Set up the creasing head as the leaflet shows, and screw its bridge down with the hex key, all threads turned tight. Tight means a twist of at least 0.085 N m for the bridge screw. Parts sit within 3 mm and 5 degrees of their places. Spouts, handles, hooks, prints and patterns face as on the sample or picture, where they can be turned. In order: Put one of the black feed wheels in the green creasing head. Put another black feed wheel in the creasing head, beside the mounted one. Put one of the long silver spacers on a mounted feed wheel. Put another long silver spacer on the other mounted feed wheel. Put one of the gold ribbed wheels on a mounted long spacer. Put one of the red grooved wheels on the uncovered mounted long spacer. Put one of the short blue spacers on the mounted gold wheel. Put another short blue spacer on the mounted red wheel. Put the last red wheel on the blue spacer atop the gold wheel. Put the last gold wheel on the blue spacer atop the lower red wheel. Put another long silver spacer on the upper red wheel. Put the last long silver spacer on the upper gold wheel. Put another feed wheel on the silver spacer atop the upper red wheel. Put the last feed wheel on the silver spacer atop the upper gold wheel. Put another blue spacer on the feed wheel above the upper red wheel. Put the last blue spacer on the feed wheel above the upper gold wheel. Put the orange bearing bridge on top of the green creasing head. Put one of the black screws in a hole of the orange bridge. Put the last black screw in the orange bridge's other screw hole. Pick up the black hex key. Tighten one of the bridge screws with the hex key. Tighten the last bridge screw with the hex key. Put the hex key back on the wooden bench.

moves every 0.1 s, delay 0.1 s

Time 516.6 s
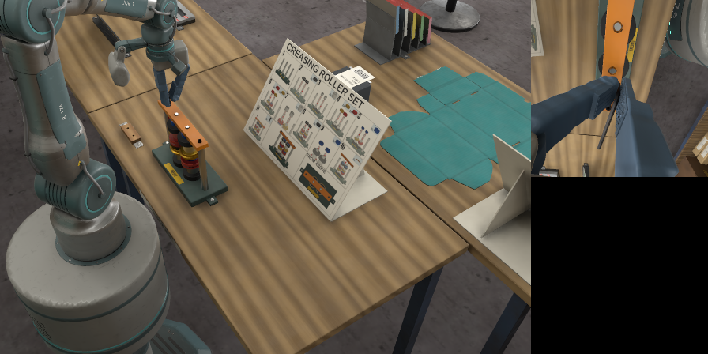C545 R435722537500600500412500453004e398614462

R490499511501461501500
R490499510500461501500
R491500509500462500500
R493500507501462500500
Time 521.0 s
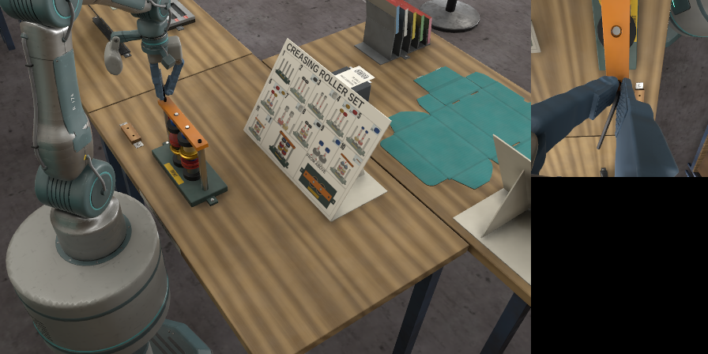C545 R431726550500600497401499485004e402615475

R501499499500556499500
R501499499500556499500
R501499499500556499500
R501499498500556500500
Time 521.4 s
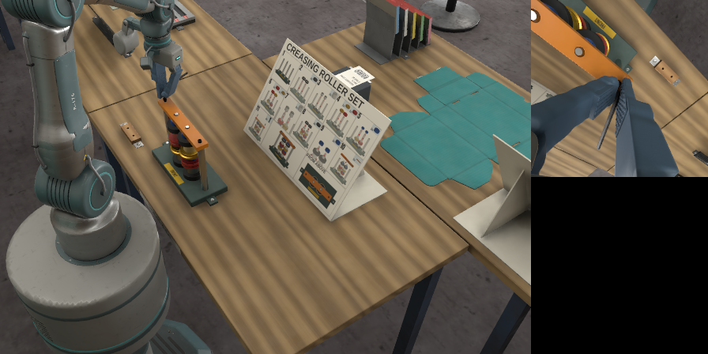C545 R431726550498600497423500564004e403615475

R501500498501556500500
R501500498500556499500
R501500497499556499500
R500500497499556499500
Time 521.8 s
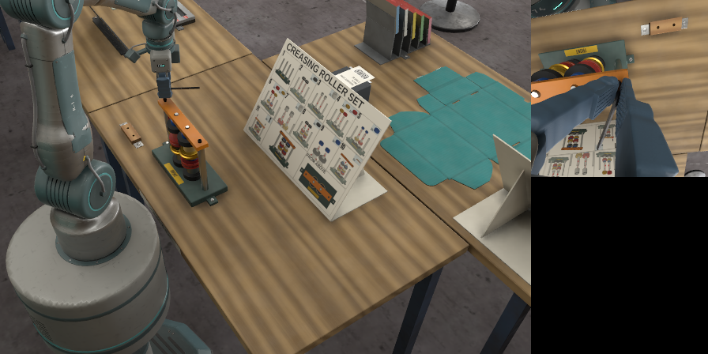C545 R432727550496600500497500600004e403615474

R500500497500556499500
R500500497500556499500
R499500497500556500500
R499500497499556500500
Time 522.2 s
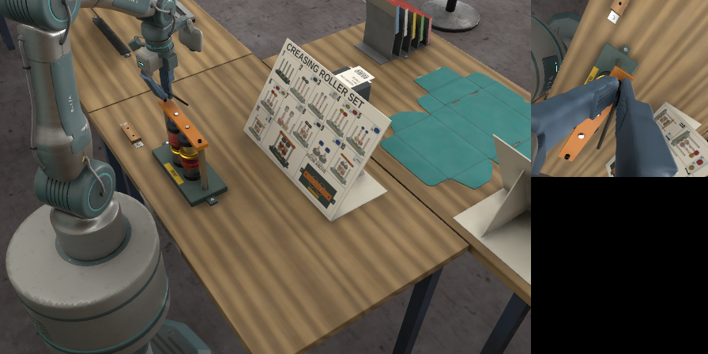C545 R432727549498600503573500568004e402614472

R499500497499553499500
R499500498499539499500
R499499498500523500500
R499499498500511500500
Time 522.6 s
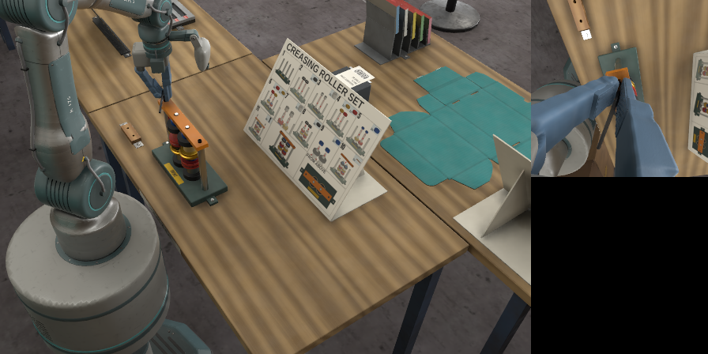C545 R432727548500600503600500501004e401614471

R500497499
R500494499
R500491499500498500500
R500494499500490500500
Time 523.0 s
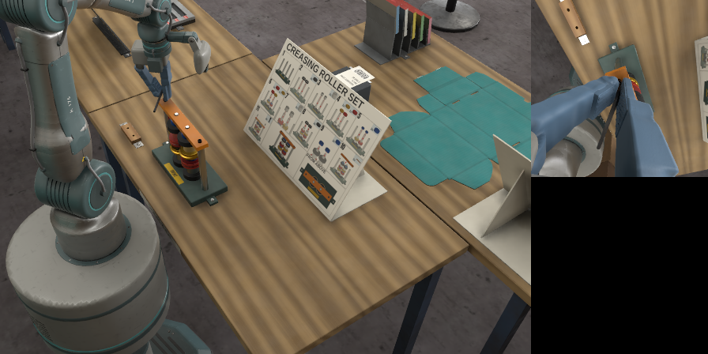C545 R432726548501600503600500491004e401614470

R500497499500479500500
R500499500500465501500
R500499500500452501500
R500499500501446500500
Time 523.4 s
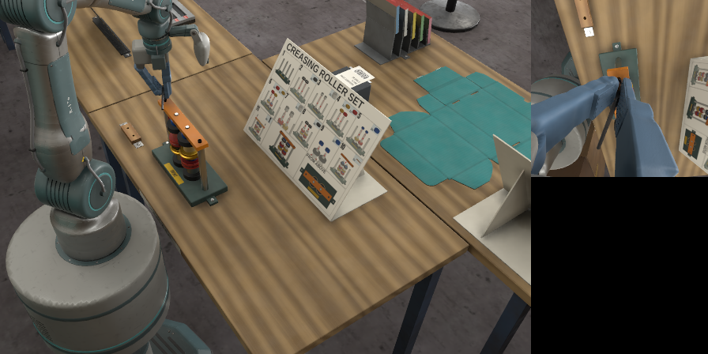C545 R432724548499600503597500522004e401614470

R500499501501446500500
R500498501501446501500
R500499501500445501500
R499499500500445501500
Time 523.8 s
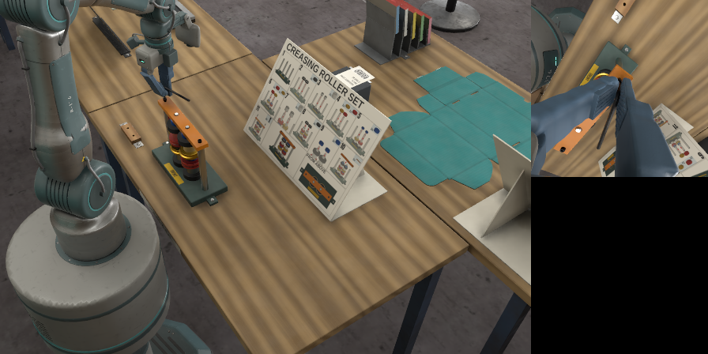C545 R432724549497600502551500586004e402614472

R498499500500445500500
R498499500501445500500
R498499500501445501500
R498499499500445501500
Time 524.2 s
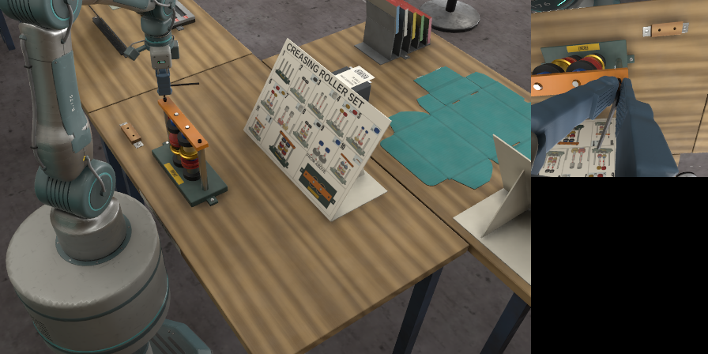C545 R432724550497600499471500596004e402615473

R498499499500445501500
R498498498500445500500
R499498498500445500500
R498499498500445501500
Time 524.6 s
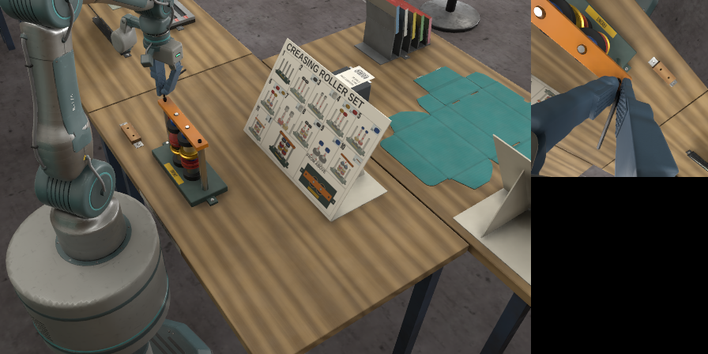C545 R431724550498600497410500543004e402615474

R498499498500446501500
R499499497500446500500
R500499497500445500500
R500499497500445501500
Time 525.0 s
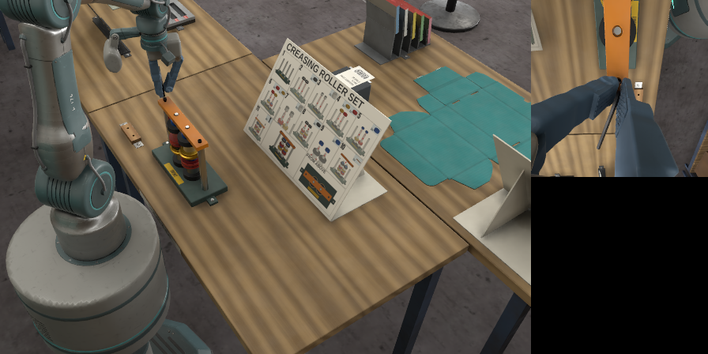C545 R430724549501600497407500463004e402615473

R500499497500445501500
R500499497501445500500
R500499497501445500500
R500499497500445500500
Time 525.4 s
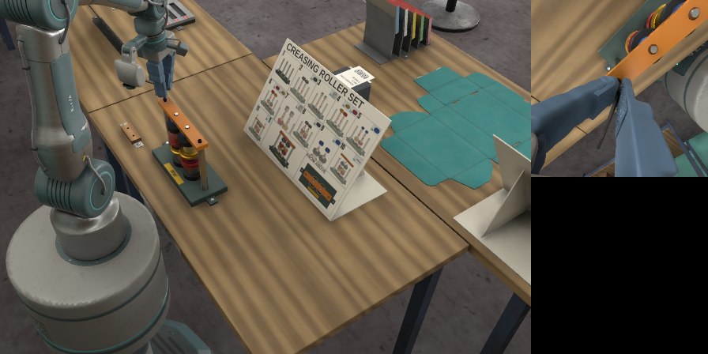C545 R430724549503600499465500406004e401614472

R501500498500447500500
R501501499500458500500
R501501499500472500500
R500503498500486500500
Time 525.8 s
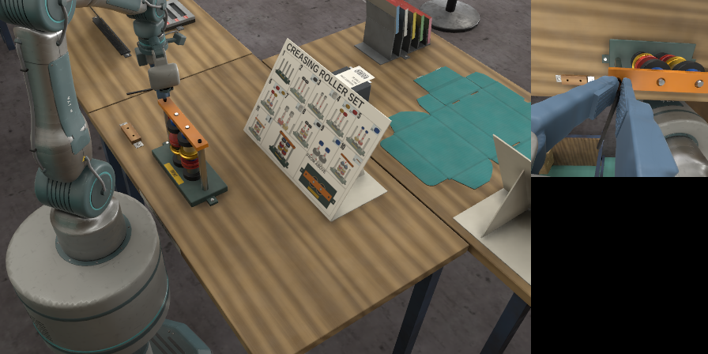C545 R431725548503600501538500408004e401614470

R499505498
hold
R500500499500500501500
hold
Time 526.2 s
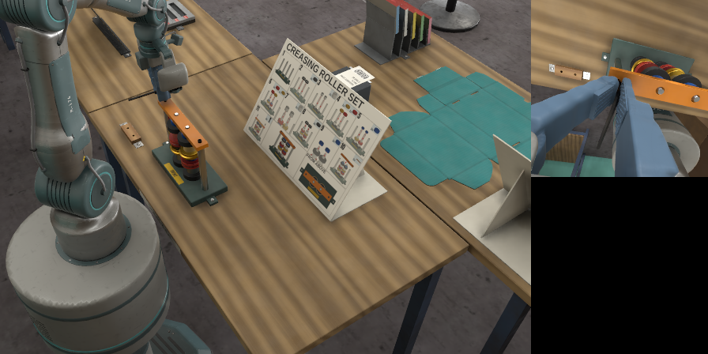C545 R431727548503600501549499413004e401614471

R500500499500500500500
R499500499500501499500
R499500499500507499500
R499500499500517500500
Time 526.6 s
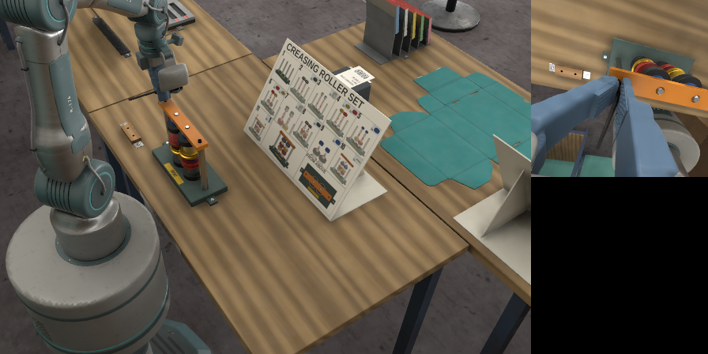C545 R431727548503600501549499413004e401614471

R499501499500534500500
R498501500500549500500
R498501500500555500500
R499501500500556500500
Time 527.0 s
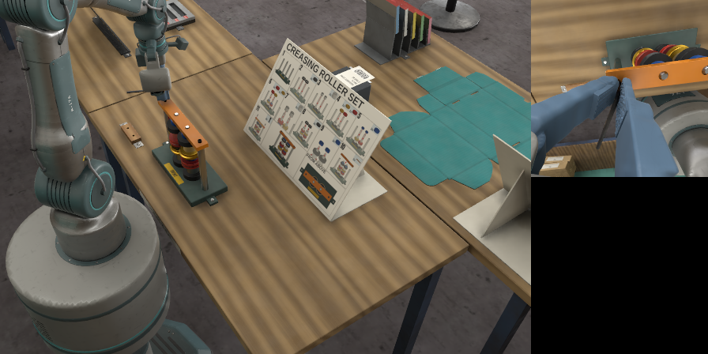C545 R431727548503600500504500400004e401614472

R499501500500557500500
R499501500500557499500
R500501500500557499500
R500501500500557500500
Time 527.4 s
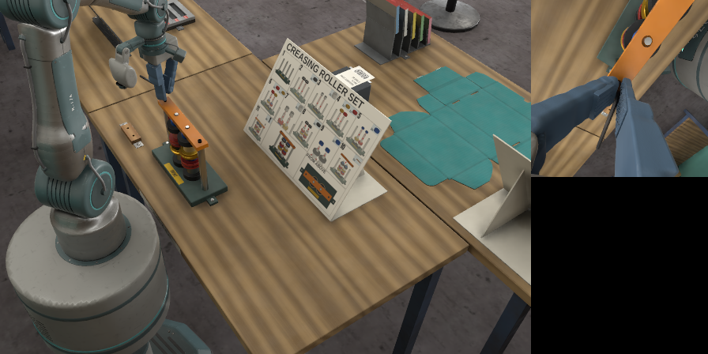C545 R430727549502600497428500430004e402615474

R501501500500557500500
R501501500500557500500
R501501500500557499500
R501501499500557499500
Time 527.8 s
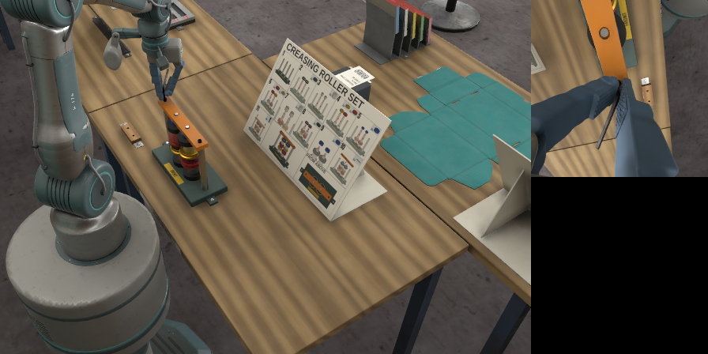C545 R431727550499600496400500507004e403615475

R501501499501556499500
R501501498501556499500
R501501498500557500500
R501501498500557500500
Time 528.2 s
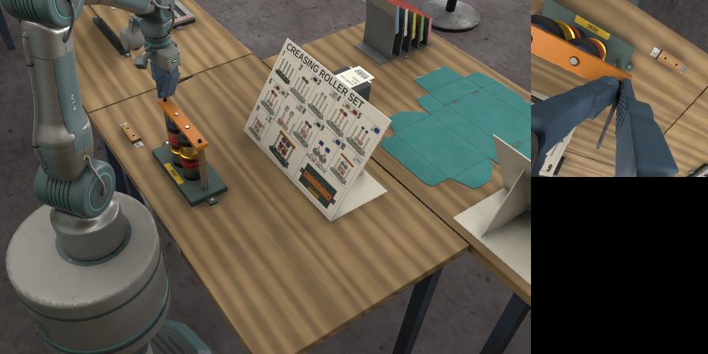C545 R431727550498600498439500579004e403615475

R501501497500557499500
R501501497500557499500
R500501497499557500500
R500501497499557500500
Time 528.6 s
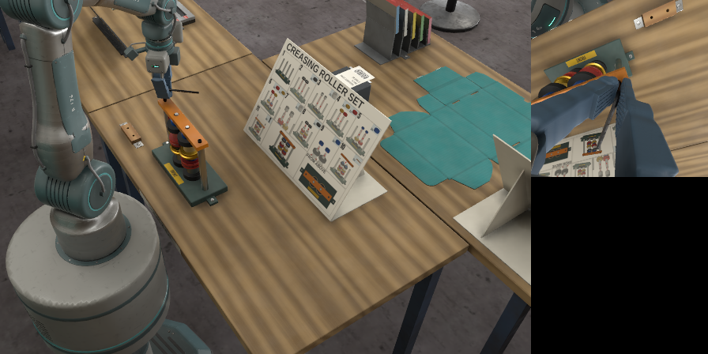C545 R432727549497600501519499598004e403615473

R500501497500557499500
R499501497500556499500
R499501497499556499500
R499501497499554500500
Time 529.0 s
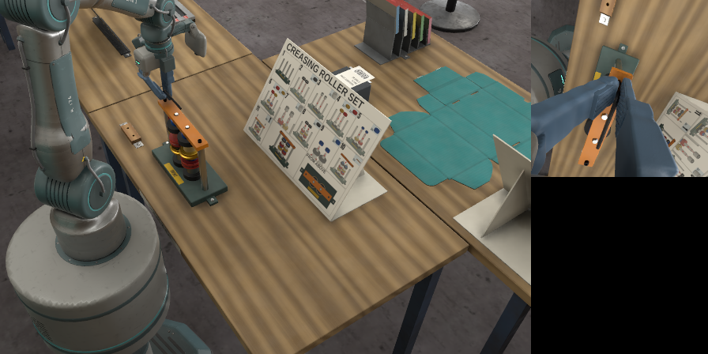C545 R432727549498600503586500551004e402614472

R499501498500540500500
R499501498500524500500
R499500498499511499500
R499499499499504500500
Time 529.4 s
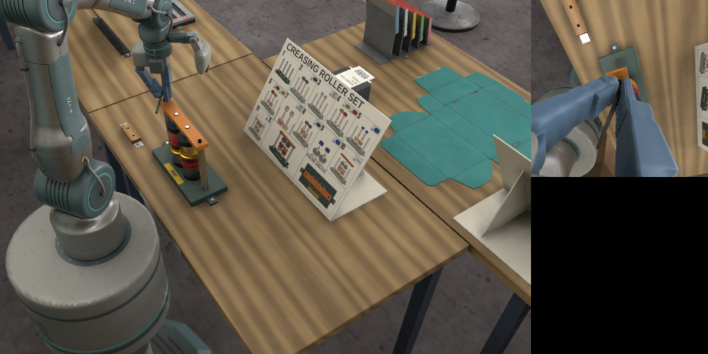C545 R432727548500600504600500494004e401614471

R499495499500501500500
R500492499501499500500
R500493499501490500500
R500497499500479500500
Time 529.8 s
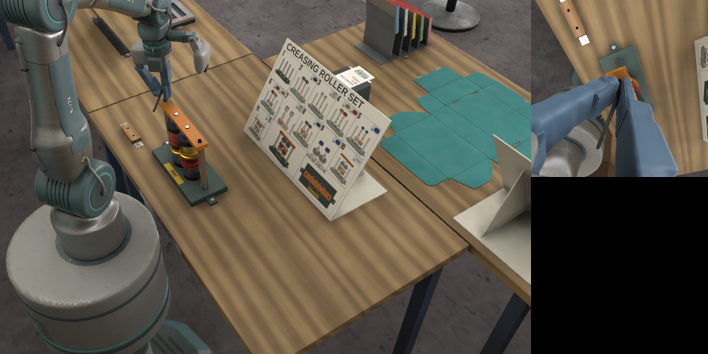C545 R432725548501600503600500492004e401614470

R500499500500464500500
R500499500500452500500
R501499500500447501500
R500499500500446501500
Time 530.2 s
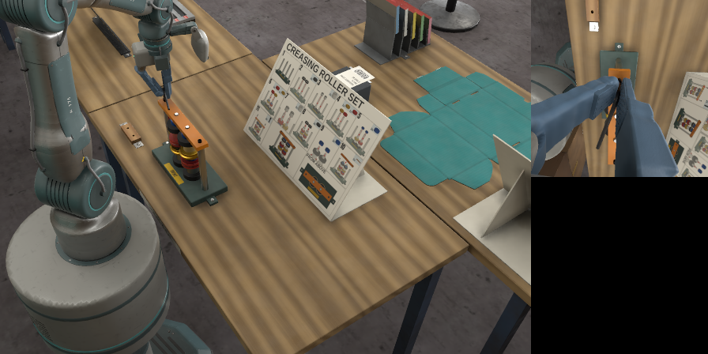C545 R432725549499600503591500541004e401614470

R500499501501445501500
R499498501501445500500
R499499500501445500500
R498499500500445501500
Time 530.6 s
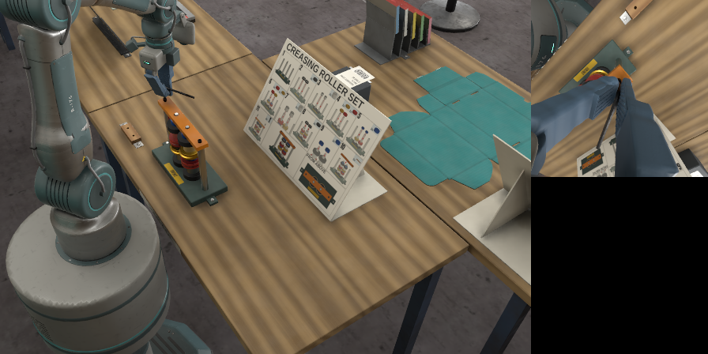C545 R432725549497600501532500595004e402615472

R498499500500445501500
R499499500500445501500
R498499499500445500500
R498499499500445500500
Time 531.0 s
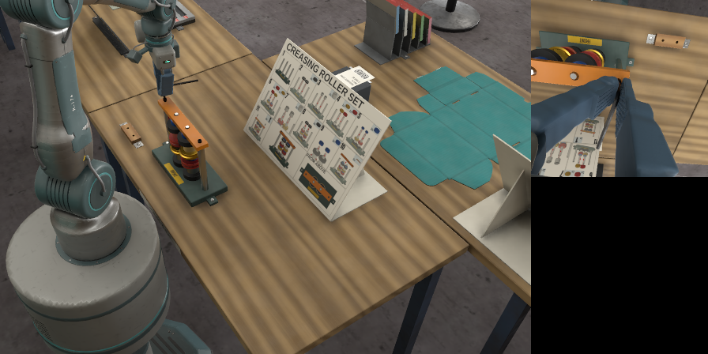C545 R431725550497600498452500588004e403615474

R498498498500445501500
R498498498500446501500
R498499498501446501500
R499499498501445501500
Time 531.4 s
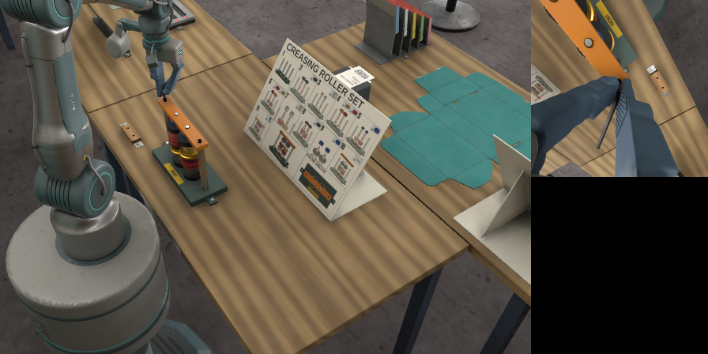C545 R431725550499600497403500524004e402615474

R499499498500445500500
R499499497500445500500
R500499497500445500500
R500499497500445500500
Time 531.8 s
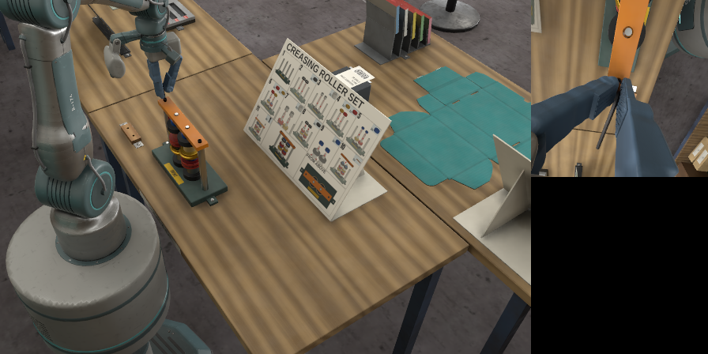C545 R430725549502600497417500445004e402615473

R500499497500445500500
R500499497500445501500
R501499497500445501500
R501500498501447500500
